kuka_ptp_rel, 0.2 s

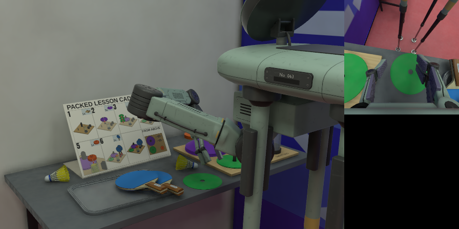R joints -41 108 97 111 41 93 107, 527 -114 89, -61 1 -80, -12 99 10, 72. Torso joints 606. Base. Camera -532 885 643, 77 -59 -26, -61 -80 0

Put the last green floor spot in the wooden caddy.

PTP_REL {A1 0.54, A2 -1.41, A3 1.60, A4 -0.19, A5 1.56, A6 -0.77, A7 -0.07}
